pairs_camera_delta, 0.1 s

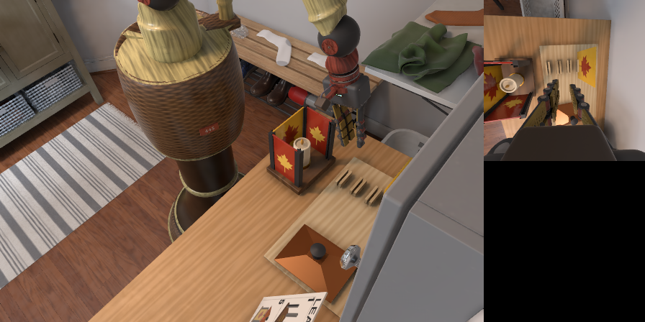R 277 -58 925, 30 69 66, 66 34 -67, 24. Camera 956, -10 -62 -78

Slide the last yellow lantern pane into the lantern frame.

position x=+46 y=+27 z=-23 rotation rx=+3.3 ry=-5.8 rz=+2.9
